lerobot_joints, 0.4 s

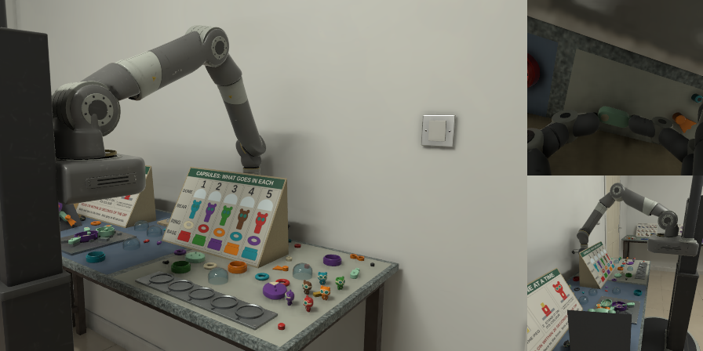R joints 2 57 12 88 -31 43 80, 662 63 47, 0 -3 -100, 34 -94 3, 33, tips 0 -30 158, 30 114 166, 0 26 160, -30 116 164. Torso joints 855. Base. Camera -376 -929 441, 73 67 -15, 67 -74 1
{"j1.pos": 1.6, "j2.pos": 57.3, "j3.pos": 11.9, "j4.pos": 87.9, "j5.pos": -31.0, "j6.pos": 42.9, "j7.pos": 80.2, "grip.pos": 22, "thumb_x.pos": 0.0, "thumb_y.pos": -30.4, "thumb_z.pos": 157.7, "index_x.pos": 30.3, "index_y.pos": 113.6, "index_z.pos": 166.2, "middle_x.pos": 0.0, "middle_y.pos": 25.8, "middle_z.pos": 160.1, "ring_x.pos": -30.3, "ring_y.pos": 116.1, "ring_z.pos": 163.8, "t1.pos": 855.2, "forward.pos": 0.0, "left.pos": 0.0, "turn_left.pos": 0.0}

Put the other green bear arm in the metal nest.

{"j1.pos": 1.8, "j2.pos": 55.0, "j3.pos": 12.2, "j4.pos": 88.7, "j5.pos": -30.8, "j6.pos": 44.6, "j7.pos": 79.1, "grip.pos": 20, "thumb_x.pos": 0.0, "thumb_y.pos": -30.1, "thumb_z.pos": 157.3, "index_x.pos": 30.3, "index_y.pos": 119.3, "index_z.pos": 161.1, "middle_x.pos": 0.0, "middle_y.pos": 23.2, "middle_z.pos": 159.0, "ring_x.pos": -30.3, "ring_y.pos": 115.7, "ring_z.pos": 164.1, "t1.pos": 855.3, "forward.pos": 0.0, "left.pos": 0.0, "turn_left.pos": 0.0}
